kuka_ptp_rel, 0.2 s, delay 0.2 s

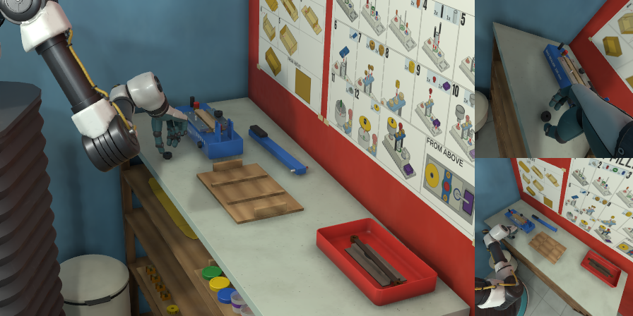R joints -19 31 115 7 -62 39, 360 -384 40, 0 0 -100, 93 -37 0, 35, tips 15 22 124, 24 72 125, 7 72 125, -10 40 66, -22 39 59. Torso joints 431. Base. Camera -1464 -777 859, 90 10 -42, 11 -99 0

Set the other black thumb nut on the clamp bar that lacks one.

PTP_REL {A1 0.19, A2 -1.05, A3 -0.99, A4 -0.60, A5 0.76, A6 -0.69}
